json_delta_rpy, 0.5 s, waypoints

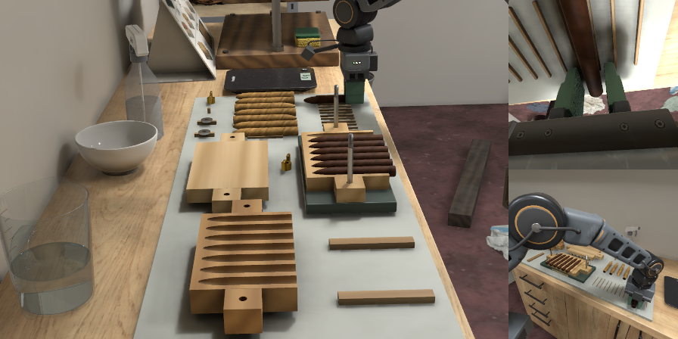R 290 -500 32, 0 0 -100, -32 -95 0, 28. Base. Camera 987 962 557, -28 -88 -40, -95 32 -3

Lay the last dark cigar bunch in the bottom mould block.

{"arm": {"position": {"x": 0.0, "y": -0.1, "z": 17.2}, "grip": 0.16}}
